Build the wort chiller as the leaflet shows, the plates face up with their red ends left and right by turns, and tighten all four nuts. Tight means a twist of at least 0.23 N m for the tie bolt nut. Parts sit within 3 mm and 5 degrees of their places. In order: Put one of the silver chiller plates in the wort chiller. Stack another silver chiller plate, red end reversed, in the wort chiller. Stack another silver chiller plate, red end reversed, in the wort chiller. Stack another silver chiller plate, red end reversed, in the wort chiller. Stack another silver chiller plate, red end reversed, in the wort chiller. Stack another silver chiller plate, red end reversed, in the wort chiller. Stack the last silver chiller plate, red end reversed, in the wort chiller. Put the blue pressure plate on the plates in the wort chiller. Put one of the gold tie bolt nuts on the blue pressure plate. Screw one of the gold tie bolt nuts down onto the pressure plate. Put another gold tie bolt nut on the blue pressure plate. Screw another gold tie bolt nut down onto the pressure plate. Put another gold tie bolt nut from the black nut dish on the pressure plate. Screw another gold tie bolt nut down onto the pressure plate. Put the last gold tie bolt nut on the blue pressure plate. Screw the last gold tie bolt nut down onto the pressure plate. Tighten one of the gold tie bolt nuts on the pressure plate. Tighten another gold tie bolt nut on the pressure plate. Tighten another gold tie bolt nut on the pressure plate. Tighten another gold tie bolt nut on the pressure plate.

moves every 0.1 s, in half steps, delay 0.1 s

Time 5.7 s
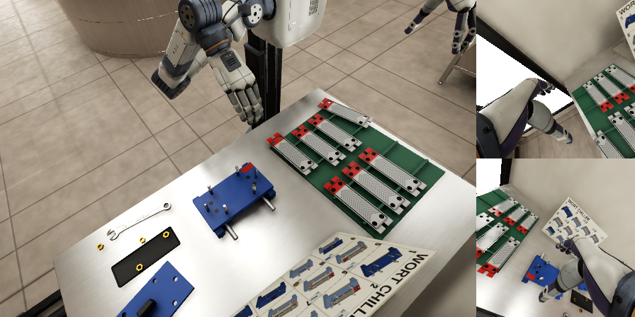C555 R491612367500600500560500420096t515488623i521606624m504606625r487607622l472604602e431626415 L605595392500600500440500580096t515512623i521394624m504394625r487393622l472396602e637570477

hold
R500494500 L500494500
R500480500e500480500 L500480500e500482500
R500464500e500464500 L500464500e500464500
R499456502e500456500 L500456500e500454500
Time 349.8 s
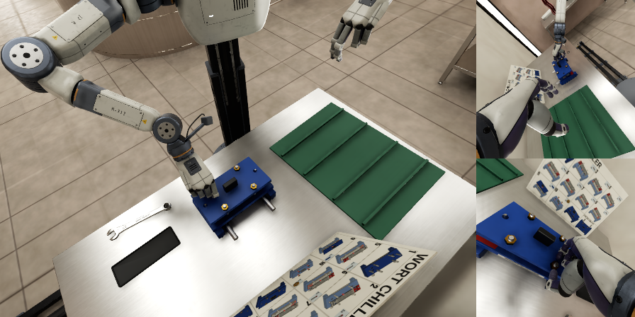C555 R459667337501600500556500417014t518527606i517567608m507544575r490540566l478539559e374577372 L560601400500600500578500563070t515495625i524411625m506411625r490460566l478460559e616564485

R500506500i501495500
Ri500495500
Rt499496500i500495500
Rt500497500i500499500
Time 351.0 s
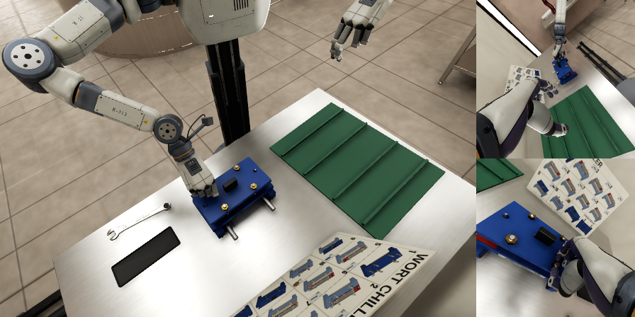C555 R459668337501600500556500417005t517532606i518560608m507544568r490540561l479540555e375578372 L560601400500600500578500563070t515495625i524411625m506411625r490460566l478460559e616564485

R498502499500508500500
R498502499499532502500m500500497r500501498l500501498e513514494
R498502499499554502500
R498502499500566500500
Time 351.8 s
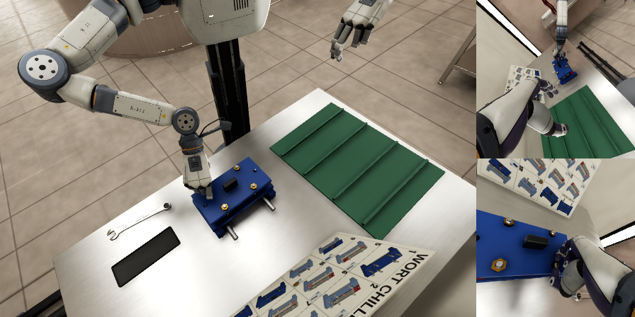C555 R459668337500600500514500401005t515533606i519560608m507545563r490541557l478542551e380583369 L560601400500600500578500563070t515495625i524411625m506411625r490460566l478460559e616564485

R496502499
hold
R496502499500524500500
R496502499500552500500
R498502499500552500500e535516484
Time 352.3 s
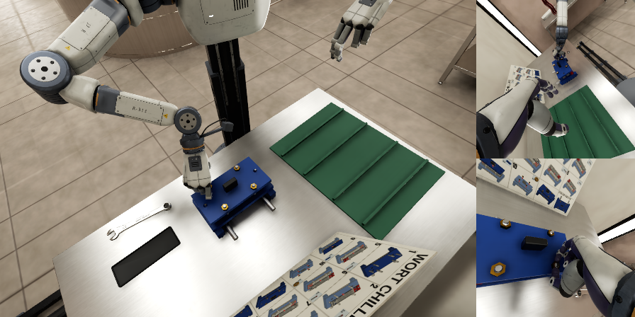C555 R459668337501600500504500400005t515533607i519560609m507545563r490542556l478542551e381584369 L560601400500600500578500563070t515495625i524411625m506411625r490460566l478460559e616564485

hold
hold
hold
hold
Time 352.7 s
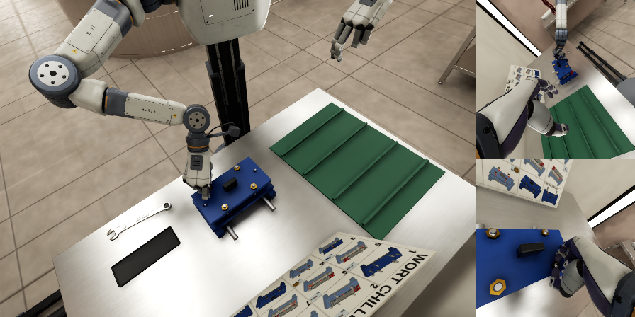C555 R459668337501600500487500401005t514533607i519560609m507545563r490542556l478542551e386586367 L560601400500600500578500563070t515495625i524411625m506411625r490460566l478460559e616564485

R496502499502528501500
R496502499502548501500t508518489r500501499
R498502499500538500500
R498502499500518500500
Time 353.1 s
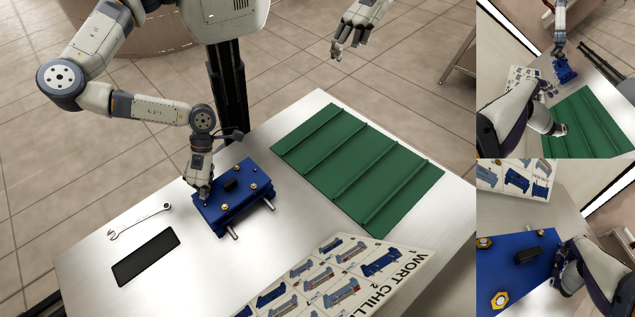C555 R459668337500600500468500405006t514532607i519560609m507545563r490543556l478542551e389588366 L560601400500600500578500563070t515495625i524411625m506411625r490460566l478460559e616564485

hold
hold
hold
R498502499500522500500
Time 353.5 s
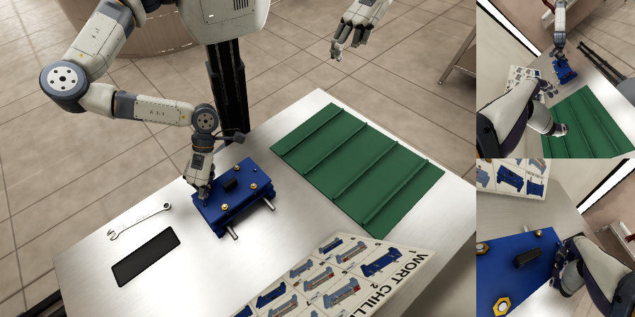C555 R459668337501600500465500406006t514532607i519560609m507545563r490543556l478542551e390589365 L560601400500600500578500563070t515495625i524411625m506411625r490460566l478460559e616564485

R497502501500538500500e530512491
R497502501502532501500
hold
Rt509519489
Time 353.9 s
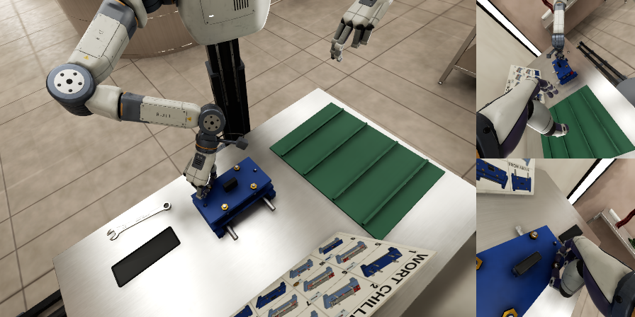C555 R459668337501600500449500414006t514532607i519560609m507545563r490543556l478542551e394590364 L560602400500600500578500563070t515495625i524411625m506411625r490460566l478460559e616564485

hold
hold
R498502499500518500500
R497502501500532500500
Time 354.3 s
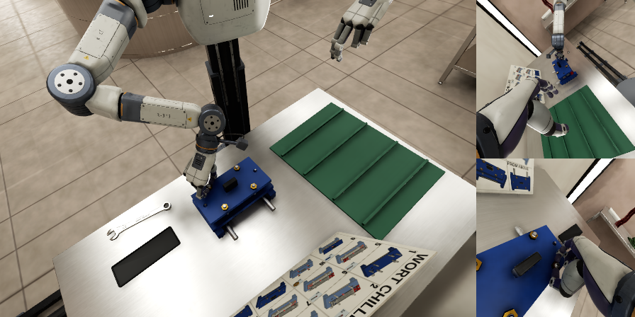C555 R459668337501600500448501414006t514532607i519560609m507545563r490543556l478542551e394590364 L560601400500600500578500563070t515495625i524411625m506411625r490460566l478460559e616564485

R497504501500526500500
Rt510520488
hold
hold
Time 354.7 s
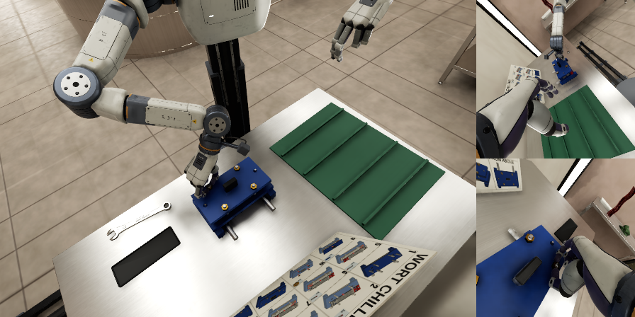C555 R459668337501600500438500422006t515532607i519560609m507545563r490543556l478542551e397592364 L560602400500600500578500563070t515495625i524411625m506411625r490460566l478460559e616564485

Rt505511495i501490495
R496502501t498500500i500499500
Rt497498500i500502500
Rt497496500i500505500
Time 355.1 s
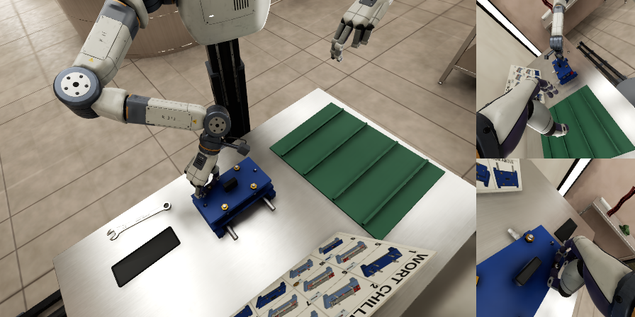C555 R459668337501600500437500422007t516531607i519560609m507545563r490543556l478542551e397592364 L560602400500600500578500563070t515495625i524411625m506411625r490460566l478460559e616564485

R497502501500502500500t499494499i499508499m500499503r500499502l500499501
Rt501495499i499508499m500499507r501497503l501498504
Rt502499499i498505499m500498507r500498506l500499503
Rm500500506r500499504l501498505
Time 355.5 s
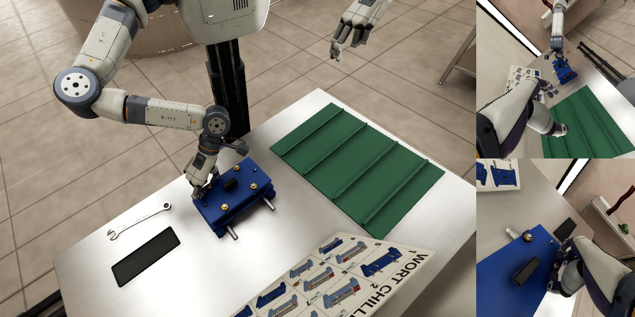C555 R459668337500600500436500423017t515525606i518569608m507544568r490541558l478541553e397593364 L560601400500600500578500563070t515495625i524411625m506411625r490460566l478460559e616564485

Rt501502500i499498500m500500505l500500503
R500498500t501501500r500500502l500500503
R500484500r500500502l500500502
R498462499r500500502
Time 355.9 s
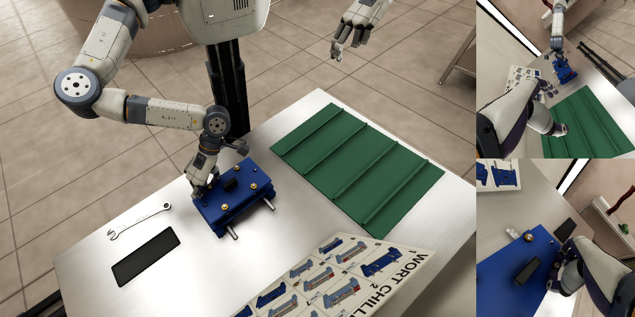C555 R459668337500600500436500423015t517526606i517568607m507543573r490540562l478540557e397593364 L560601400500600500578500563070t515495625i524411625m506411625r490460566l478460559e616564485

R504444501500484500500r500500502e485462495
R512436508500456500500r500500502l501500501
R520450515500426500500r500500502
R524474518500406500500l500499501
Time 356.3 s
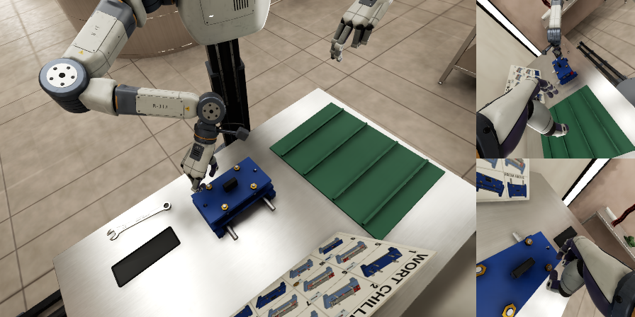C555 R461657338501600500453500412014t517527606i517567607m507543574r490540565l479540559e394586363 L560601400500600500578500563070t515495625i524411625m506411625r490460566l478460559e616564485

R525494519500394500500e442468523
R527500519500390500500e443468526
R529500520500388500500e445466526
R529500522501390498500e455464523
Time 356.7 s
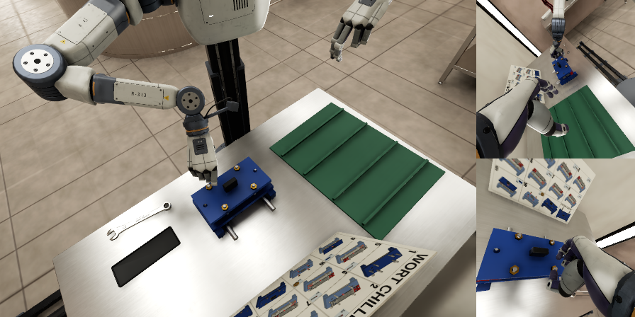C555 R466655342499600501524501403014t517527606i517567607m507543574r490540566l478539560e383579367 L560601400500600500578500563070t515495625i524411625m506411625r490460566l478460559e616564485

R527500519501394498500l501500500e475462513
R525502519501398498500e494452500
R522500516501410498500e517442487 Le498500499
R520500511501430498500e529440482
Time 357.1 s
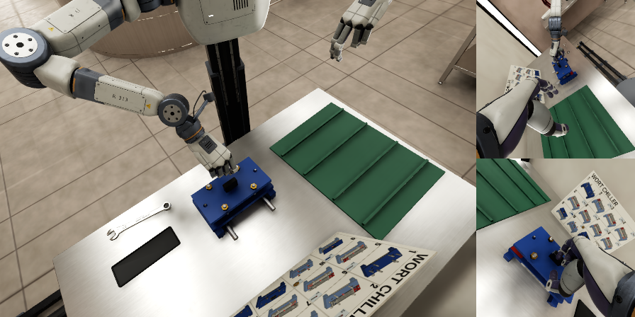C555 R471655346499600501583501444014t517527606i517567607m507543574r490540566l479539560e377571370 L560601400500600500578500563070t515495625i524411625m506411625r490460566l478460559e616564485

R515500507501448498500e540438479
R511500506501456498500e544448481
R510498503500460500500e527474488
R511500506500458500500e506522496
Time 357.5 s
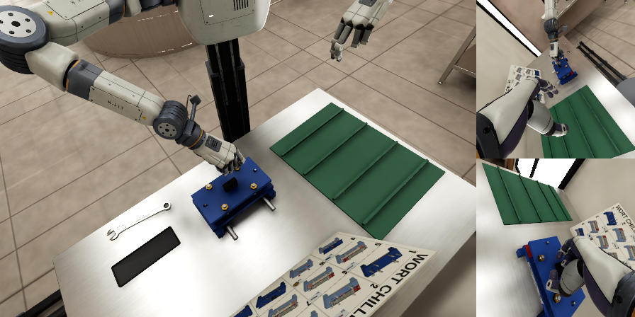C555 R474655348500600500598500479014t517527606i517567607m507543574r490540566l479539560e385559366 L560601400500600500578500563070t515495625i524411625m506411625r490460566l478460559e616564485

R514500509500448500500e489562501
R515502513500440500500e489586503 Le500498500
R517500514501434498500e504582499
R518512514501426498500
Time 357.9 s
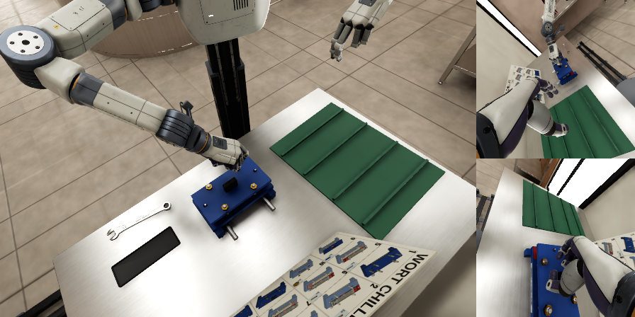C555 R477655350499600500599501516014t517527606i517567607m507543574r490540566l479539560e384569365 L560601400500600500578500563070t515495625i524411625m506411625r490460566l478460559e616564485

R523524514500418500500
R517540512500438500500
R509548505500470500500
R502546501
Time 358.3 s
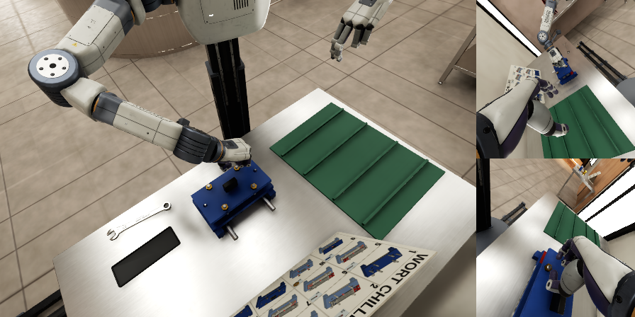C555 R481661352500600500581500558014t517527606i517567607m507543574r490540566l479539560e392581363 L560602400500600500578500563070t515495625i524411625m506411625r490460566l478460559e616564485

R497536501e511514497
R497522501
R500510500
hold
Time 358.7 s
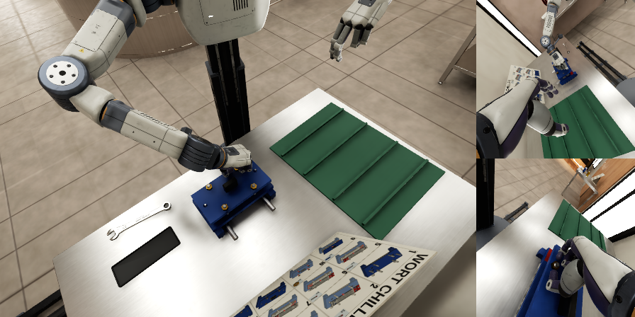C555 R480667352500600500581500559014t517527606i517567607m507543574r490540566l479539560e395584362 L559601400500600500578500563070t515495625i524411625m506411625r490460566l478460559e616564485

hold
hold
R498502499t500505500i500495500
R500506500
Ri500495500
